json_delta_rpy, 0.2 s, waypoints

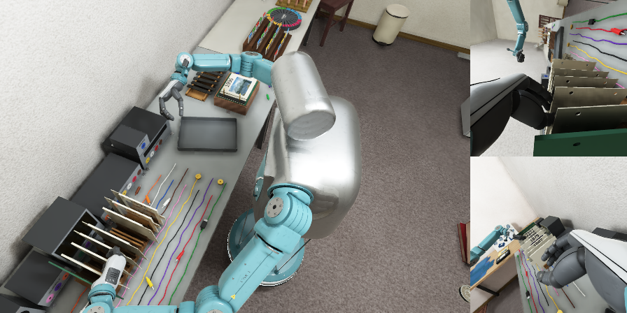R 496 -119 321, -57 74 -36, 82 55 -17, 21, tips 15 29 124, 24 65 125, 7 65 125. L 552 409 192, 62 -28 -73, 19 96 -21, 15, tips 15 -33 124, 24 -62 126, 7 -62 126. Base. Camera 171 536 1110, 7 -55 -83, -98 -21 5

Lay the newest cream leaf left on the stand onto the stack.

{"right": {"position": {"x": 0.1, "y": 0.1, "z": 0.0}, "thumb": {"thumb_x": 0.1, "thumb_y": 0.2, "thumb_z": 0.1}, "index": {"index_x": 0.0, "index_y": 0.2, "index_z": 0.0}, "middle": {"middle_x": 0.0, "middle_y": 0.2, "middle_z": 0.1}}, "left": {"position": {"x": 0.0, "y": 0.4, "z": -3.4}, "rotation": {"roll": 0.1, "pitch": 0.1, "yaw": 0.0}, "grip": 0.16, "thumb": {"thumb_x": 0.3, "thumb_y": 0.6, "thumb_z": 0.1}, "index": {"index_x": 0.8, "index_y": 0.1, "index_z": -0.4}, "middle": {"middle_x": 0.0, "middle_y": 0.3, "middle_z": 0.3}}}
